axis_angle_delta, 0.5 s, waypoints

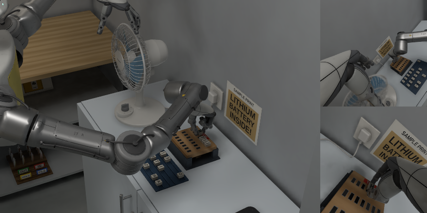R 741 25 886, 0 0 -100, 95 32 0, 6, tips 16 34 134, 18 65 135, 7 48 68, -11 46 60. L 465 144 1248, 0 0 -100, -100 0 0, 104, tips 9 10 133, 25 -112 135, 6 -113 135, -11 -113 131. Base. Camera 355 -1420 1990, 13 82 -56, 99 -16 1

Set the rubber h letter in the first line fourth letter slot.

right position: 0.1 -0.2 -1.2; rotation: -0.02 0.01 -1.00 2.0; gripper: 0.0; thumb: 0.2 1.7 -0.5; index: 0.2 -1.6 -0.6; middle: 0.0 0.0 0.0; ring: 0.0 0.0 0.0
left position: 0.0 0.0 0.0; rotation: 0.87 0.48 0.08 0.1
base: 0.0 0.0 0.0
